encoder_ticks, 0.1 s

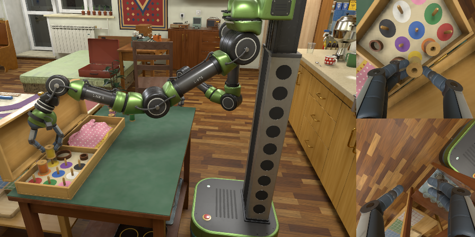R joints 26 -10 125 -14 -77 -159, 399 -405 709, 0 0 -100, -67 74 -1, 50, tips 0 -34 146, 12 32 147, -12 33 147. L joints 20 52 59 -15 -73 -157, 749 488 860, 0 0 -100, 74 68 0, 23, tips 0 20 145, 12 -21 146, -12 -19 146. Torso joints 458. Base. Camera 172 1264 1371, 12 -90 -42, -99 -14 1
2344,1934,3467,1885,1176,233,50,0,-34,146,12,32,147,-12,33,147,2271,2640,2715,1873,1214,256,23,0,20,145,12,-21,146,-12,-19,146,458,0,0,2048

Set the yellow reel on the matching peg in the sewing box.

2344,1934,3467,1885,1176,233,50,0,-34,146,12,33,147,-12,33,147,2271,2635,2705,1872,1228,260,8,0,9,142,12,-13,144,-12,-12,144,458,0,0,2048
